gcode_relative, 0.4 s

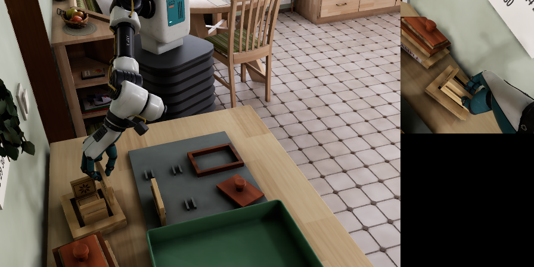R 470 -624 965, -8 1 -100, -20 -98 1, 7, tips 17 40 122, 22 63 124, 4 62 122, -10 40 66, -21 39 59. Base. Camera 1314 -1026 1679, -62 55 -56, 69 72 -5

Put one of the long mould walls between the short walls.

G91 G1 X-2.4 Y-10.4 Z-17.1 A0.4 B-0.1 C0.1 S0.0
